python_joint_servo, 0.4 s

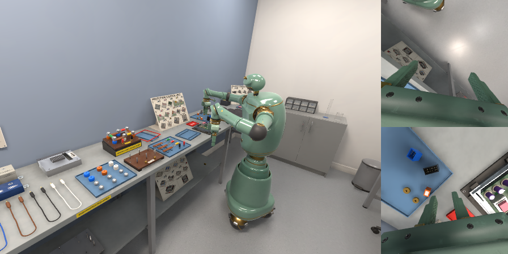R joints 85 68 -63 109 132 -127 57, 479 -362 100, 0 1 -100, -45 89 1, 32. L joints 101 72 -78 121 136 -122 92, 433 331 123, 1 0 -100, -1 100 0, 110. Torso joints 226. Base. Camera 535 1407 627, 4 -93 -37, -100 -7 7
right.servo_j([1.479, 1.179, -1.096, 1.900, 2.299, -2.209, 0.999])
right.gripper.move(0.032)
left.servo_j([1.765, 1.255, -1.365, 2.119, 2.382, -2.128, 1.608])
left.gripper.move(0.110)
torso.move(0.226)
base.move(0.000, 0.000, 0.000)

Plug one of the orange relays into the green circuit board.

right.servo_j([1.364, 1.171, -0.892, 1.519, 2.222, -2.295, 0.181])
left.servo_j([1.767, 1.255, -1.365, 2.120, 2.385, -2.131, 1.610])
